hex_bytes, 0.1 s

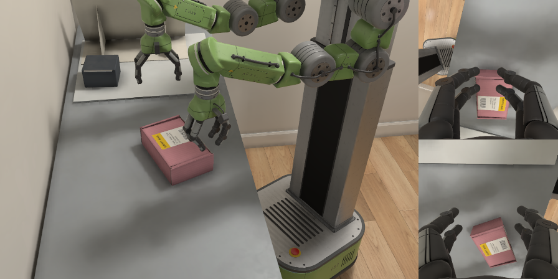R -160 820 1323, 0 100 0, 99 0 16, 104, tips 18 -60 147, 18 60 147, -18 60 147, -18 -60 147. L -5 821 1001, 0 100 1, -87 0 -49, 30, tips 19 23 146, 18 -23 146, -18 -23 146, -18 23 146. Base. Camera 987, 0 63 77, 100 0 0

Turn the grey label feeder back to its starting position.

8467CA80D80080080029C8007F4800800800800800811800800800800800800800800800800C29800800800800800800800800800800800800800800800
